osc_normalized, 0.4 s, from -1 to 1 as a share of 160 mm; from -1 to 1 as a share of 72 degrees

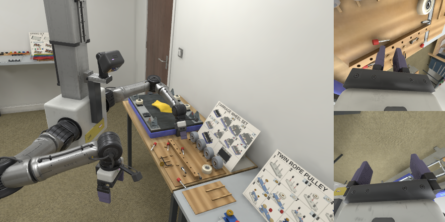R 407 -448 315, 0 0 -100, 0 -100 0, 94. L 559 256 109, 33 -37 -87, 13 -89 43, 23. Base. Camera 689 -986 932, -18 87 -46, 97 23 7

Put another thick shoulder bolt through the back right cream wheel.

[0.000, 0.000, 0.000, 0.000, 0.000, 0.000, -1.00, 0.025, -0.580, -0.081, 0.129, -0.252, -0.415, 0.52, 0.000, 0.000, 0.000]
